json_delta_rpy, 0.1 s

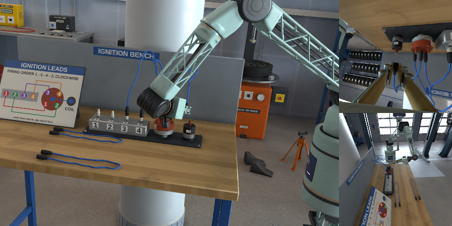R 729 82 182, -25 -90 -34, 96 -28 2, 17. Base. Camera 604 1558 692, 12 -93 -34, -99 -15 7

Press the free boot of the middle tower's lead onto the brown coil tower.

{"arm": {"position": {"x": -4.2, "y": -11.0, "z": -2.6}, "rotation": {"roll": -1.3, "pitch": 0.6, "yaw": 0.1}, "grip": 0.00}}
